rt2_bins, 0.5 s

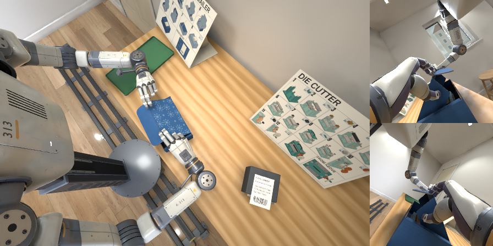R 385 -96 129, -20 82 -53, -13 52 85, 63, tips 15 8 125, 23 88 126, 6 84 125, -10 40 64, -22 39 58. L 376 81 144, -9 -83 -54, 5 54 -84, 62, tips 14 -9 125, 24 -88 126, 6 -85 125, -9 -40 64, -21 -39 58. Base. Camera 429 -281 798, 7 31 -95, 90 -42 -7

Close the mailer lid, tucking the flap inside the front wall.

0 128 128 128 128 128 128 142 127 130 128 128 126 128 128 125 128 128 128 124 129 129 126 130 127 156 147 143 189 59 129 134 127 127 125 128 128 123 128 128 128 129 127 128 129 128 128 128
